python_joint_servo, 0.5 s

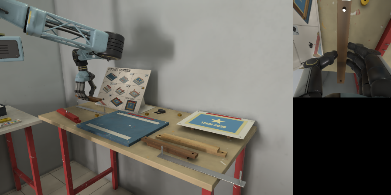R joints 2 106 82 100 69 -88 80, 519 473 95, 7 -3 -100, -93 -35 -5, 24, tips 0 -25 175, 30 22 178, 0 22 178, -30 23 178. Torso joints 791. Camera 168 -948 433, 48 84 -25, 86 -50 -2
arm.servo_j([0.040, 1.858, 1.426, 1.751, 1.200, -1.528, 1.390])
arm.gripper.move(0.024)
arm.move_thumb(0.000, -0.025, 0.175)
arm.move_index(0.030, 0.022, 0.178)
arm.move_middle(0.000, 0.022, 0.178)
arm.move_ring(-0.030, 0.023, 0.178)
torso.move(0.791)

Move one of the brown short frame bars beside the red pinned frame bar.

arm.servo_j([0.031, 1.902, 1.383, 2.010, 1.157, -1.614, 1.732])
arm.gripper.move(0.009)
arm.move_thumb(0.000, 0.003, 0.162)
arm.move_index(0.030, 0.006, 0.172)
arm.move_middle(0.000, 0.007, 0.172)
arm.move_ring(-0.030, 0.007, 0.172)
